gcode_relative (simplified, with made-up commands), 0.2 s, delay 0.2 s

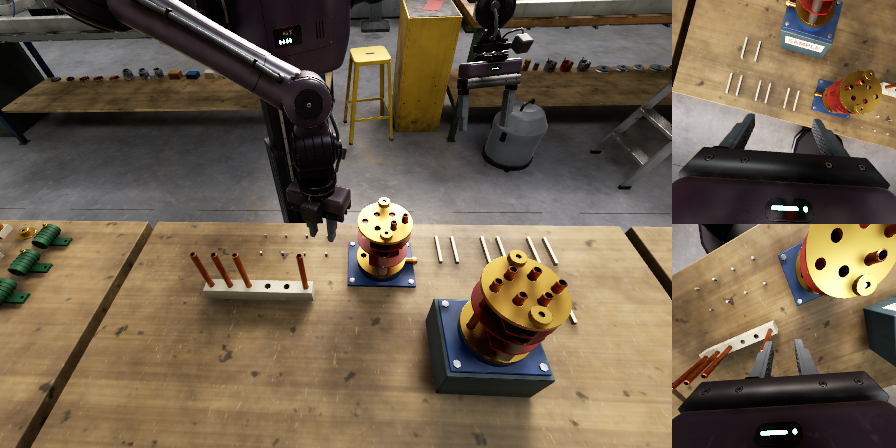R 491 -135 226, 0 0 -100, 75 66 0, 30. L 478 270 349, 37 -13 -92, -34 -94 0, 82. Base. Camera 898 -288 736, -61 28 -75, 46 89 -4

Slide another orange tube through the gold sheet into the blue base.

T1 G91 G1 X-2.8 Y-14.5 Z-8.6
T2 G91 G1 X0.0 Y-1.0 Z0.2
